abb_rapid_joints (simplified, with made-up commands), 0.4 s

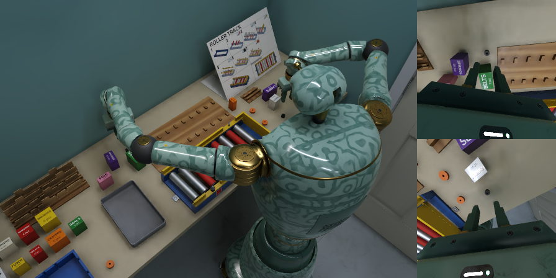R joints 110 43 -113 112 -112 88 -139, 444 -193 976, 0 0 -100, 0 -100 0, 32. L joints 92 60 -90 58 123 -103 31, 530 533 970, 0 0 -100, 0 -100 0, 32. Torso joints 337. Base. Camera -458 600 2134, 56 -26 -79, -40 -92 1
T_ROB_R: MoveAbsJ [110.2,43.1,-112.7,111.9,-111.6,87.8,-139.4], v10, fine, tool0;
T_ROB_R: g_MoveTo 32.3;
T_ROB_L: MoveAbsJ [92.3,59.8,-90.3,58.2,122.6,-103.0,30.8], v10, fine, tool0;
T_ROB_L: g_MoveTo 31.8;
Set_torso [337.3];
Set_base [0.0,0.0,0.0];

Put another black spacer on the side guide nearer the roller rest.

T_ROB_L: MoveAbsJ [85.8,57.5,-89.6,54.8,119.1,-95.1,26.2], v150, fine, tool0;
Set_base [-0.1,0.1,0.0];
